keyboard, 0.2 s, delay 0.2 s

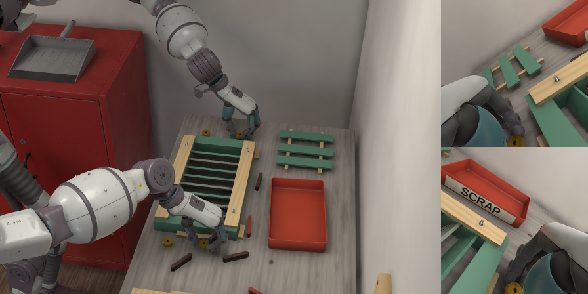R -48 1137 1026, -1 100 0, 98 1 -18, 17, tips 22 37 153, 34 73 154, 10 76 155. L 56 1140 1489, -1 100 0, -98 0 18, 16, tips 21 -38 153, 34 -74 155, 9 -75 154. Base. Camera 1167, 0 63 78, 100 1 0

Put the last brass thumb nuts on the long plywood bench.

R> x15 thumb 0 0 1 L> x15
